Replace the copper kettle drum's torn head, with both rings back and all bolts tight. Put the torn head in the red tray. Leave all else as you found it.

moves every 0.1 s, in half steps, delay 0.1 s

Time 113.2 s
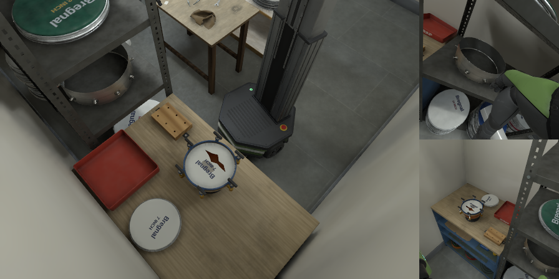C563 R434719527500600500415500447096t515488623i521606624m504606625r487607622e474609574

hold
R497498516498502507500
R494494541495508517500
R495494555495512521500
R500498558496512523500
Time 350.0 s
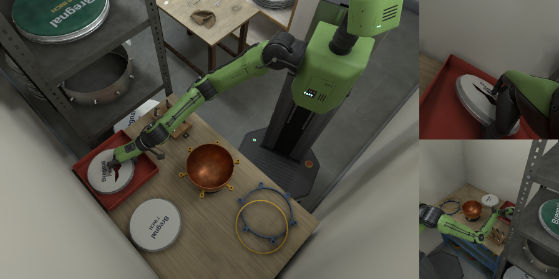C563 R414772358460590484416457466036t515511612i516580609m506543574r490540566e500740432

hold
hold
R498502501501506496500t502494510i499508513
R500500500502510493500t498485513i499511516
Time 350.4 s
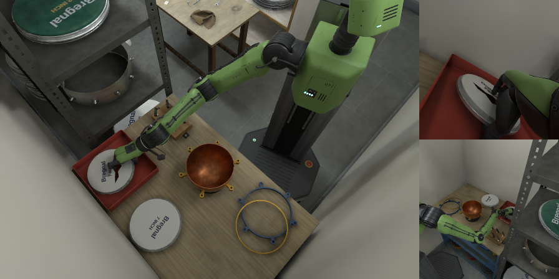C563 R414772357461591485416458466034t513513612i516580610m506543574r490540566e500740431

R502498499503512490500t503484511
R503506503505512490500t505484505i501506504
R501514504505510490500t507486500
R504514505505510490500t506485498i500502500
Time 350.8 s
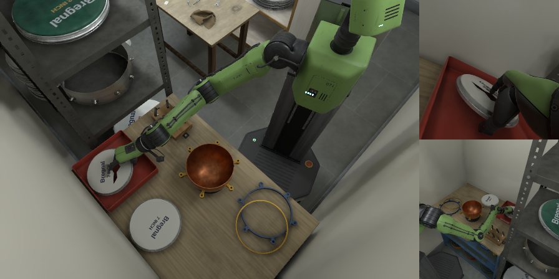C563 R416769357465593489411464472043t511510626i515594625m506543574r490540566e500739428

R506512504503512490500t508482498
R508508504503512490500t509481498
R508506505503510490500t506483497
R509506507503510490500t503486497
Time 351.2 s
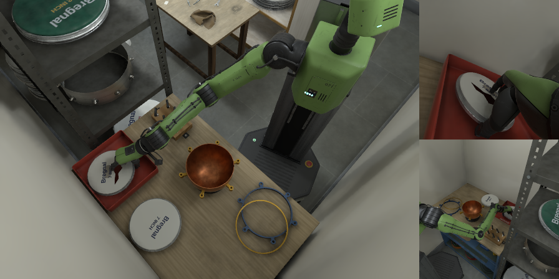C563 R418769356471595493407470478052t516502625i515594625m506543574r490540566e500739424

R509506507502508493500
R509502507501506496500t501494499
R510496505501506496500t501497499
R510492503501506496500t500501500
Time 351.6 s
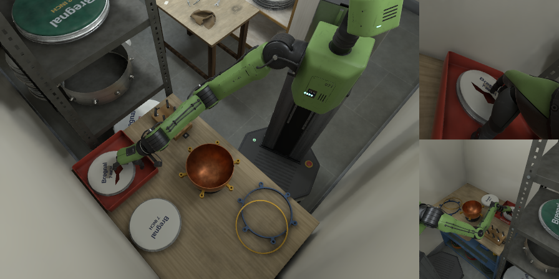C563 R421770356477597496404476483064t519490622i515594625m506543574r490540566e500740422

R505490502t497506501
Rt496509502
hold
hold
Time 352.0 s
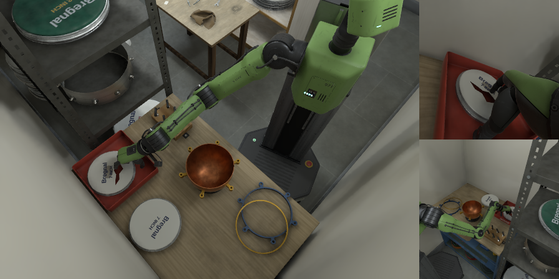C563 R422769357478597496404478485057t516496624i515594625m506543574r490540566e500739421

hold
R500492500e500492500
R500478500e500480500
R502464499e500466500
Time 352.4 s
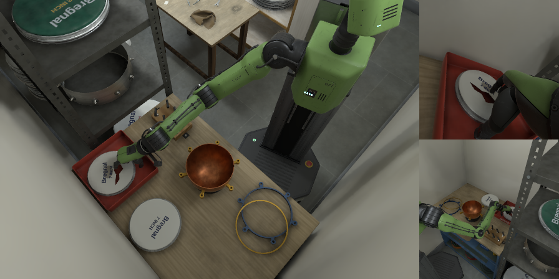C563 R421767357478597496404478485055t515498624i515594625m506543574r490540566e500739421

R502452499e500458500
R500442500e498452501
R501446502e498452501
R501452502e498454501
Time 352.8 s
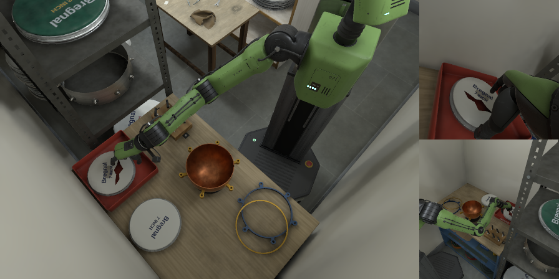C563 R422757356477597497404477485055t515498624i515594625m506543574r490540566e500730421

R501456502e500456500
R500454500e500456500
R500454500e500454500
R500454500e500456500
